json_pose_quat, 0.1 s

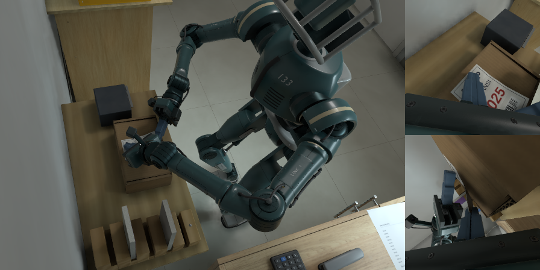R 476 24 97, 55 80 -26, -44 1 -90, 0. L 572 28 89, 35 -63 -70, -88 -48 -1, 0. Base. Camera 667 561 1036, -30 -46 -84, -93 32 16
{"right": {"position": [0.476, 0.024, 0.097], "rotation": [0.606, -0.700, 0.371, -0.069], "gripper": 0.000}, "left": {"position": [0.572, 0.028, 0.089], "rotation": [0.194, 0.790, -0.474, 0.336], "gripper": 0.000}, "base": [0.000, 0.000, 0.000]}

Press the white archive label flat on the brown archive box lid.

{"right": {"position": [0.476, 0.024, 0.098], "rotation": [0.605, -0.701, 0.371, -0.068]}, "left": {"position": [0.573, 0.028, 0.080], "rotation": [0.193, 0.793, -0.473, 0.332]}}
